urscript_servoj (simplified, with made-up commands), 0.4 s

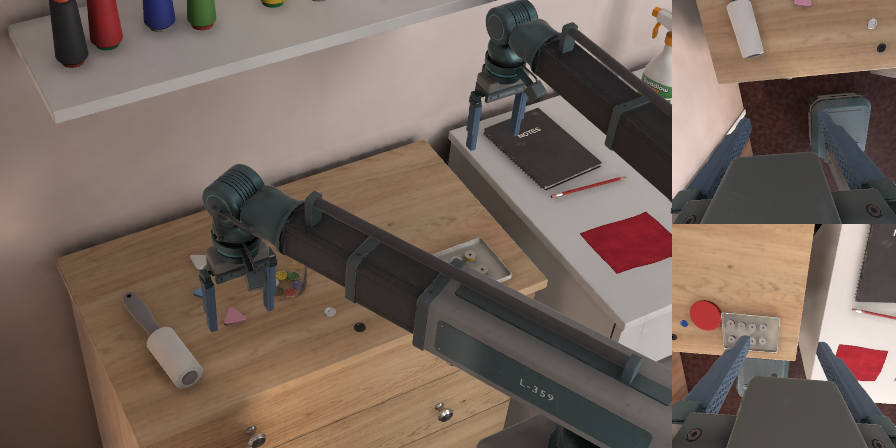R joints -3 131 161 0 -90 3, 744 -138 1101, 0 0 -100, 0 -100 0, 80. L joints 27 86 86 0 -90 -27, 562 430 1101, 0 0 -100, 0 -100 0, 80. Torso joints 851. Camera -419 817 2321, 62 -35 -70, -46 -89 3
right: servoj([-0.0450, 0.131, 0.161, -0.0001, -1.5704, 0.0450])
right: rq_move(0)
left: servoj([0.4708, 0.086, 0.086, 0.0002, -1.5699, -0.4708])
left: rq_move(0)
set_torso([0.851])

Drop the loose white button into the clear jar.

right: servoj([-0.0450, 0.132, 0.162, -0.0010, -1.5717, 0.0450])
left: servoj([0.4703, 0.086, 0.086, 0.0004, -1.5713, -0.4705])
set_torso([0.842])
